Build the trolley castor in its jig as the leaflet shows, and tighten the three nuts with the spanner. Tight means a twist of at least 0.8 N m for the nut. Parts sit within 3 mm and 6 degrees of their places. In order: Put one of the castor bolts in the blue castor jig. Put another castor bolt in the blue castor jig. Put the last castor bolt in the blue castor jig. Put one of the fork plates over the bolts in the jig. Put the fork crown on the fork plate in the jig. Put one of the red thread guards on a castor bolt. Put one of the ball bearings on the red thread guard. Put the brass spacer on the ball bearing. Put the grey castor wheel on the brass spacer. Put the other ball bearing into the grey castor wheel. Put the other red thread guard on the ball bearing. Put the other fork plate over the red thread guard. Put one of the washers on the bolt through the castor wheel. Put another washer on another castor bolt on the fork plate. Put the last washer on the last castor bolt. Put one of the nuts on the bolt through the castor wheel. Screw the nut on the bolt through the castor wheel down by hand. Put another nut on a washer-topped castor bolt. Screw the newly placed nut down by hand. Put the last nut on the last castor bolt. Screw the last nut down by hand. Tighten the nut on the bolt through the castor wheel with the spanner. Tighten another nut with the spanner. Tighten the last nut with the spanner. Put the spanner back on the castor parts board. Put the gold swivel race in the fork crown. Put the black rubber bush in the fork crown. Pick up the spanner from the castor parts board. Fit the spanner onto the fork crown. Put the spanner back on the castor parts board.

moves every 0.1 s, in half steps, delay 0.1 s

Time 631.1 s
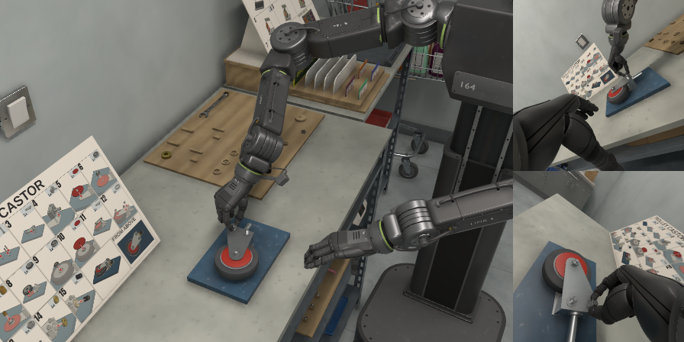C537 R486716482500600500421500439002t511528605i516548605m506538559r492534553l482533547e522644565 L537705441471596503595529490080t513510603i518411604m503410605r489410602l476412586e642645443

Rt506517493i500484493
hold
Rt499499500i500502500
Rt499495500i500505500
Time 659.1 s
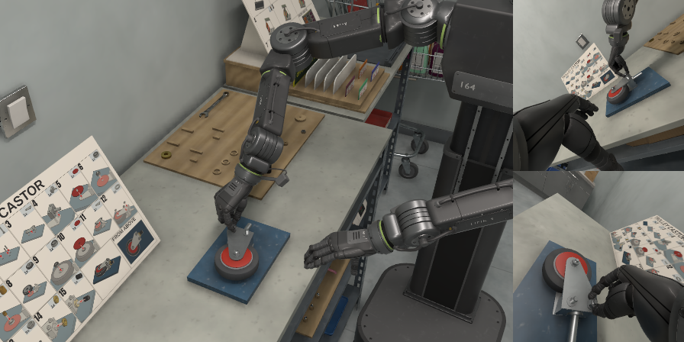C537 R486717482500600500421500439000t505533604i522546605m506538558r492534553l482533548e522644565 L537705441471596503595529490080t513510603i518411604m503410605r489410602l476412586e642645443

Ri496490496
Rt512510497
Rt512512496i497488495
Rt510514494i497487494
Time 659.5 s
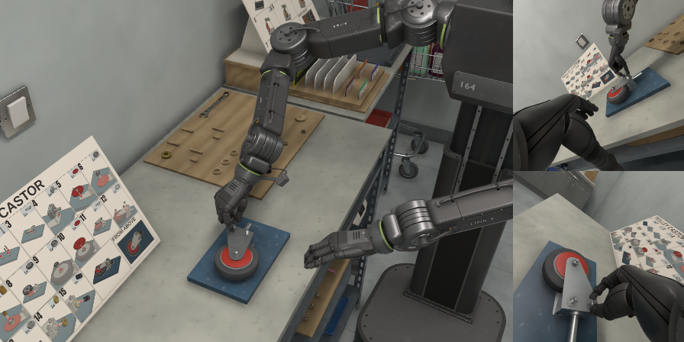C537 R486717482500600500421500439000t508530605i519547606m506538558r492534553l482533548e522644565 L537705441471596503595529490080t513510603i518411604m503410605r489410602l476412586e642645443

Rt510516494
Ri499486494
Rt507518493
hold
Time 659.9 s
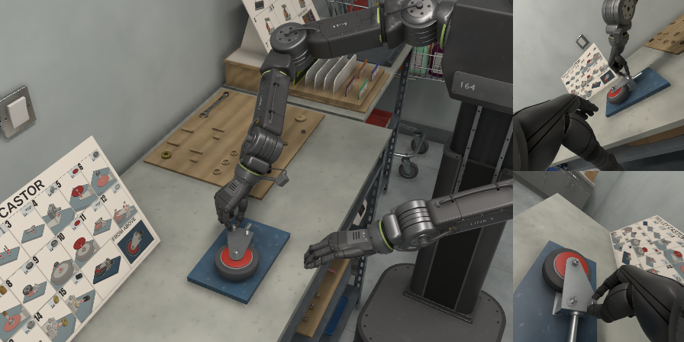C537 R486717482500600500421500439002t513529605i515549606m506538558r492534553l482533548e522644565 L537705441471596503595529490080t513510603i518411604m503410605r489410602l476412586e642645443

Rt500500499i498502500
Rt500496500i497505500
hold
Rt497497500i502503500
